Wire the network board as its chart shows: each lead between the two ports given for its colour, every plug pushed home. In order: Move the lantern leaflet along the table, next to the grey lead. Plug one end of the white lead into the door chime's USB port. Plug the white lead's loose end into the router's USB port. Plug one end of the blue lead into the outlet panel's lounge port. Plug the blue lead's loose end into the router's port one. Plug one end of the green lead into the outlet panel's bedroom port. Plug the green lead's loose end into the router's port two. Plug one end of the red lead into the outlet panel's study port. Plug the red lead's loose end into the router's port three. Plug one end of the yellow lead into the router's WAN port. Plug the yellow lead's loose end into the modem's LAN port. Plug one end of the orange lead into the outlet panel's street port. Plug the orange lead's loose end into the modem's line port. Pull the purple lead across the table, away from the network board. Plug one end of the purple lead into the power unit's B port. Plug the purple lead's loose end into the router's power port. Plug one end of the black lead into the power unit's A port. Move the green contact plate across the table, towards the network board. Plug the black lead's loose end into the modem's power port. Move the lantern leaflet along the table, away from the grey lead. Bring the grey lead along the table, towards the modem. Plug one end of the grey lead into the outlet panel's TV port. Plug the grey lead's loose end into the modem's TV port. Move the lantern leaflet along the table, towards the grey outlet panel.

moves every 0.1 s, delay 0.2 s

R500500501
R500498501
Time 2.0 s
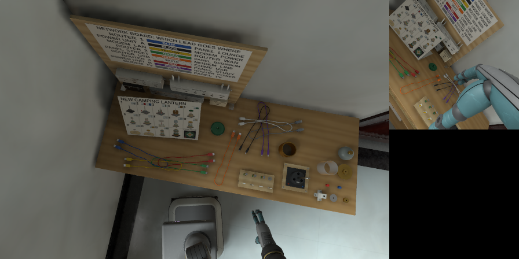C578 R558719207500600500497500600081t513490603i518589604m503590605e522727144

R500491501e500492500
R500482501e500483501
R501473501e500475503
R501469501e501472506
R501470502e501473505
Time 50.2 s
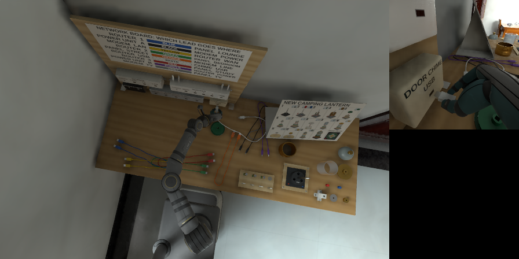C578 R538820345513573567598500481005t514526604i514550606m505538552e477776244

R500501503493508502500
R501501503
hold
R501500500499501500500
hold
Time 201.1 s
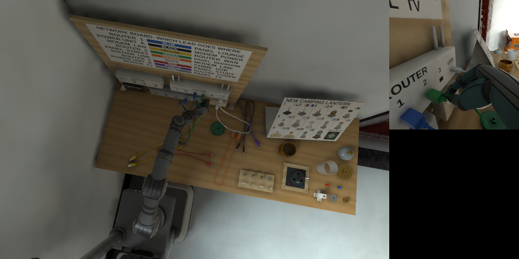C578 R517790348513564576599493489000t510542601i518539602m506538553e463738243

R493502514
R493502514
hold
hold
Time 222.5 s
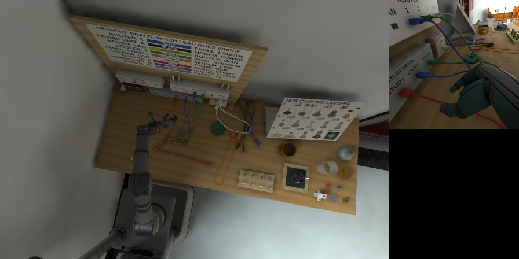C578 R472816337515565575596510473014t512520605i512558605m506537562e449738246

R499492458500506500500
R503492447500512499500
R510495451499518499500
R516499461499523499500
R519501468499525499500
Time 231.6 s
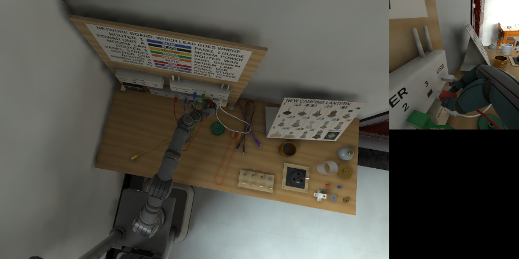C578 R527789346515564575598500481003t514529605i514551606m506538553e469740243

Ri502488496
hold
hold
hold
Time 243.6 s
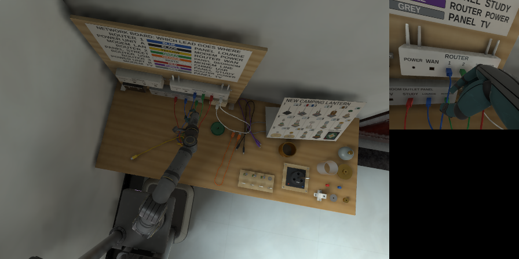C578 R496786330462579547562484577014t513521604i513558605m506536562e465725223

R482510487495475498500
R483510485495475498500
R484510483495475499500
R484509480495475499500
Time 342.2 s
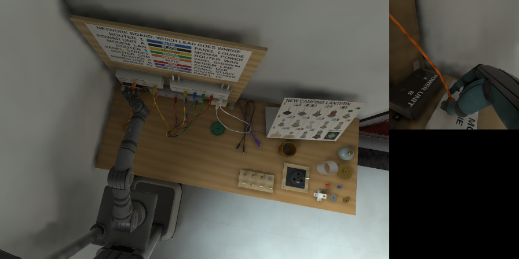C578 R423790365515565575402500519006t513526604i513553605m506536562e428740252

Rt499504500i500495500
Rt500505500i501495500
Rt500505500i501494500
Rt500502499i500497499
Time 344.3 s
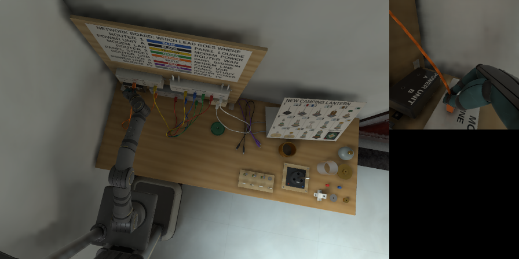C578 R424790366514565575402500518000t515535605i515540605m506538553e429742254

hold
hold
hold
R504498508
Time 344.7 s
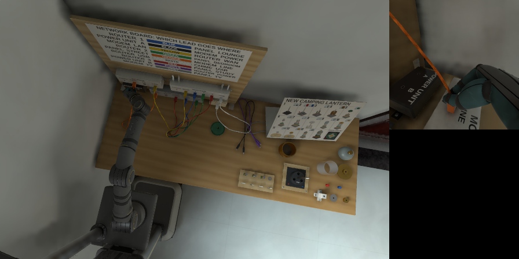C578 R424790367514565575402500518000t516535605i515539604m506538552e429744255

R503497508
R502496508
R502495508
hold
hold
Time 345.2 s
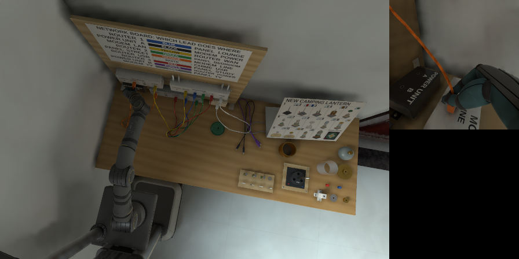C578 R423790368514565575402500518000t517533605i515539604m506538552e428744255

hold
hold
hold
hold
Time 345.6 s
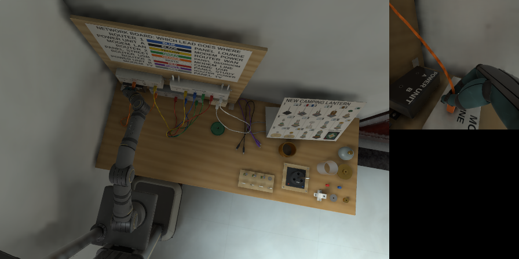C578 R423790369514565575402500519000t518533605i515538604m506538552e428744255

hold
R503498502i503486493
R502499500500500500500t497514494i502492496m500499502
Rt495500498i499506501m500499505
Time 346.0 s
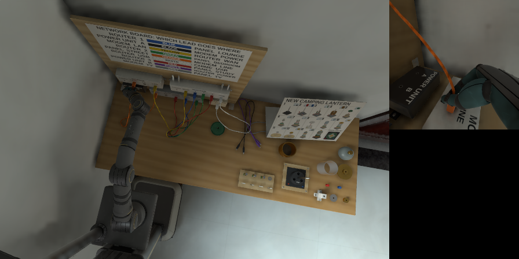C578 R423790369514565575402500519000t518533605i515538604m506538552e428744255

R501498499t495490499i499517501m500498507
R499495491t495488500i497516501m500500505
R497490480t495487500i498515500m499500505
R494484467t496490500i498509500
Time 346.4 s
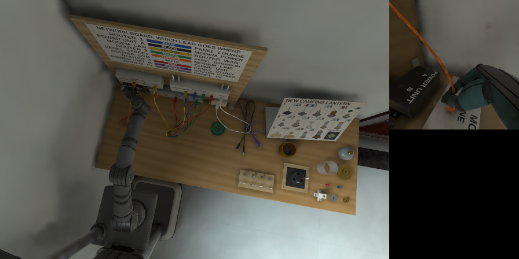C578 R423790368514565574402500519000t517532604i516544605m506536557e428744255

R492480457t499497500i498503500m500500503
R492477452i499500500
R493477454t500502500i499498500
R495484467
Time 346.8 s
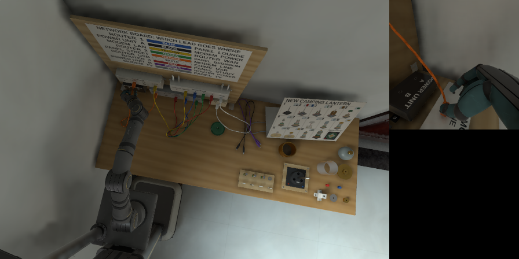C578 R422786360514565575402500519017t512519604i513560605m505536562e427735247

Rt500501500i500499500
hold
hold
R501499500
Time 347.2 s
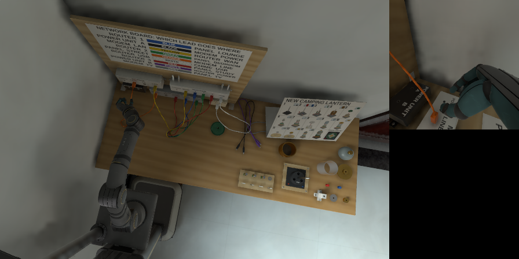C578 R419780348514565575402500519014t512521604i513558605m505536563e426726236

hold
Rt500499500i500501500
Rt500493501i499509501
Rt500482502i499520501
Rt500474500i500525499
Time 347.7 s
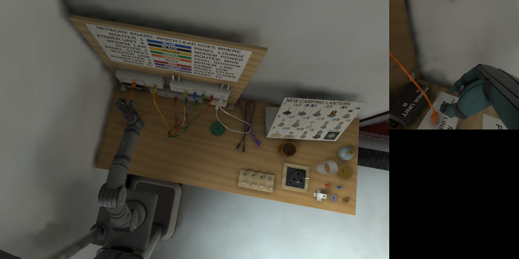C578 R419780347514565575402500519014t512521604i513558605m505536563e426726235

Rt501476497i501521497
hold
hold
Rt500497499
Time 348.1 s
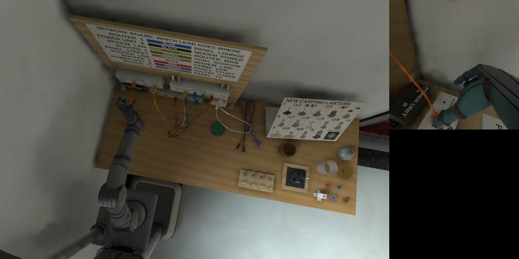C578 R419780347514565575402500519051t513497605i512583605m505537563e426726235

Ri500501500
hold
hold
hold
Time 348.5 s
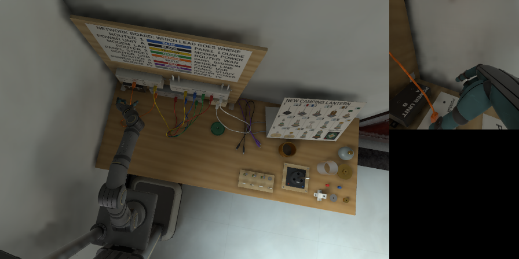C578 R419780347514565575402500519061t513490603i513589604m505537563e426726235

R498497487t500506501i500497501
R496495475t500511498i500492501
R494492465t500515493i500489497
R494493465t500514487i500488491
R496495476t500511489i500488487
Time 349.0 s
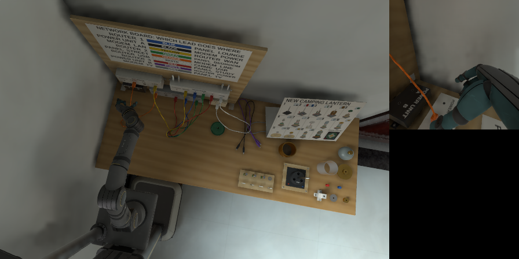C578 R419779344514565575402500519053t513495604i513585605m505537563e425725233

Rt500510493i500490490
Rt501510498i501490495
Rt500506499i501491498
Rt500503500i500495500
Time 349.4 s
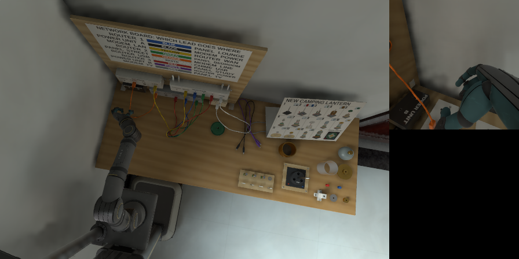C578 R417777335514565575402500519028t513511591i513568593m505537563e424721224

Ri500495500
hold
Rt500501500
hold
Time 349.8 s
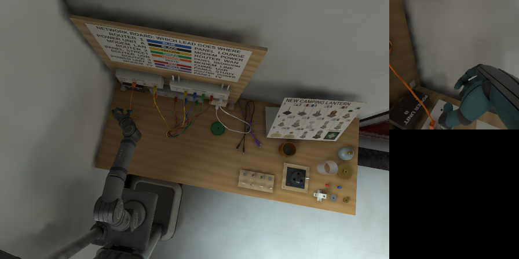C578 R417777335514565575402500519018t513517591i514560592m505537563e424721224

Rt501503499i501496499m500500499 B500498500
Ri500499500m499500500 B500490500
Rt500504499i500497499m500500499 B500479500
Rt500501500i500502500m500500501 B500467500
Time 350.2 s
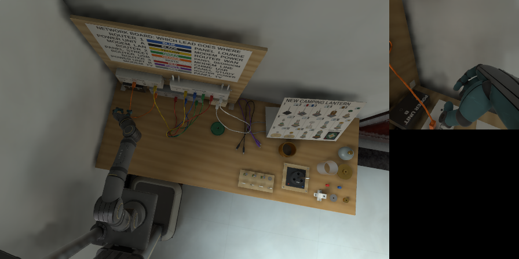C578 R417777335514565575402501519014t514520590i514556591m505537562e425721224

Rm500500501 B500457500
B501447500
B501440499
Rm500500499 B501433499
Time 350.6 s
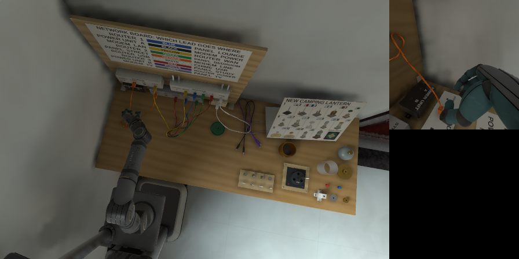C578 R431777333514565575402501519013t514521590i515557591m505536563e436721222

B500429500
B500427500
B500427500
B501428499
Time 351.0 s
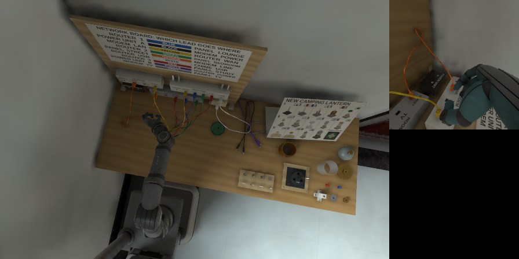C578 R457777328514565575402500519013t514521590i515558591m505536562e461721217

B501432500
B500438500
B500445500
B500454499
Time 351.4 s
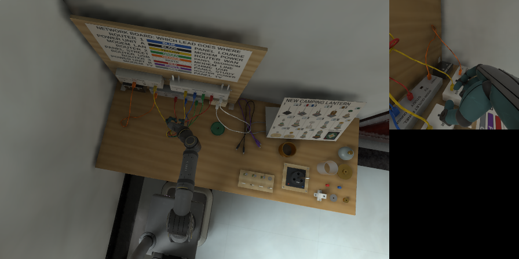C578 R485777323514565575402500519013t514521590i515558591m505536562e489721212

B500464499
B500476500
B500487500
B501493500
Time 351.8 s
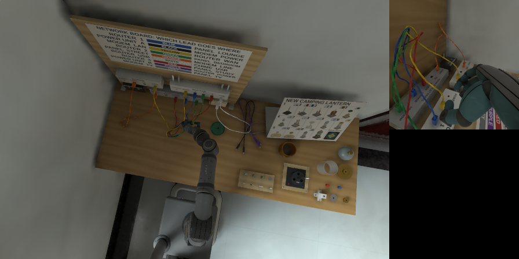C578 R503777319514565575402500519013t514521590i515558591m505536562e508721208

B501487500
B503475500
B504461500
B505451500
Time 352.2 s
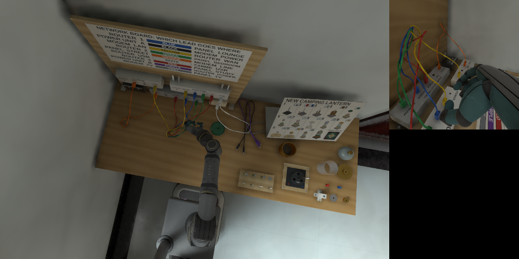C578 R506778319515565574402501519013t514521590i515558591m505536562e513721207

B505442500
B506435500
B507430500
B507429500
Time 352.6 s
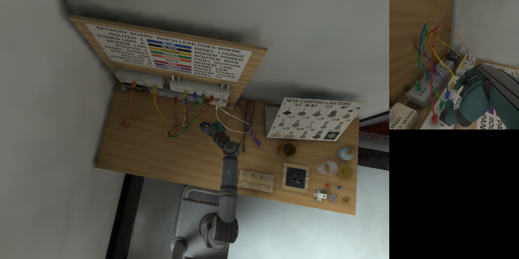C578 R527777316515565575402501519013t514521590i515558591m505536562e531721205

B507430500
B507433500
B506438500
B505447500
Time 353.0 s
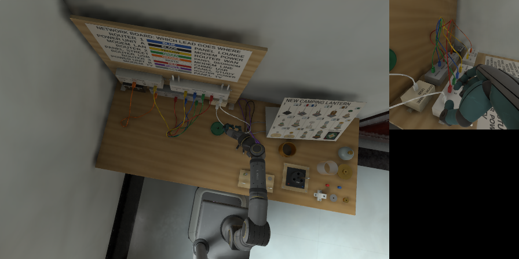C578 R555777314515565575402500519013t514521590i515558591m505536562e558721203

B504457500
B503469500
B502482500
hold
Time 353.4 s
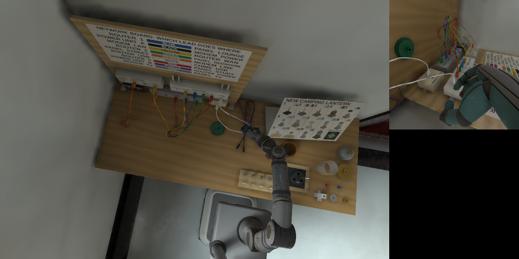C578 R575777312514565575402500519013t514521590i515558591m505536562e580721201

hold
hold
hold
hold
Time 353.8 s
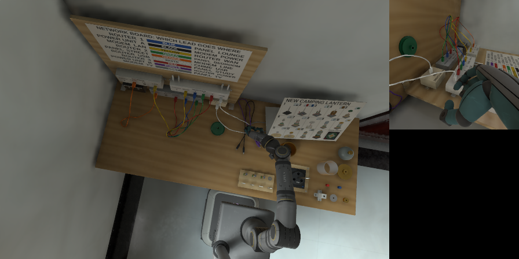C578 R578777312515565575402500519013t514521590i515558591m505536562e585721200

R495495505502503507500
R489490510504506514500
R486486514506509520500
R487485515506511522500
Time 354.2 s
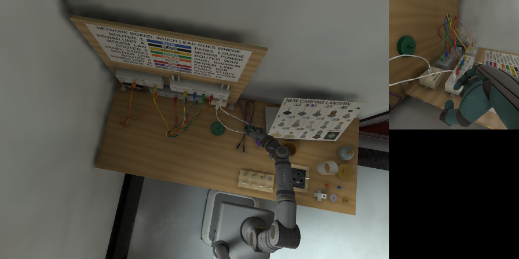C578 R577777312514565575402497520013t514521590i515558591m505536562e585721200

R490485514506512522500
R493486514505513521500
R496487513505513521500
R500489513504514520500
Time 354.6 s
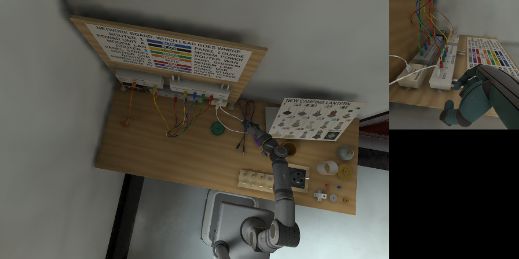C578 R572772317507562578409472531013t514521590i515558591m505536562e585721201

R502491512503514520500
R505493511502515520500
R506495510502516520500
R508498509501516520500
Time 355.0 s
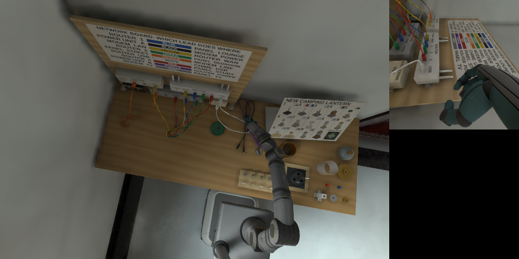C578 R572768321506561579424451543013t514521590i515558591m505536562e585721202

R510500508500516519500
R511503507499516519500
R513505506498517518500
R513508504497517518500
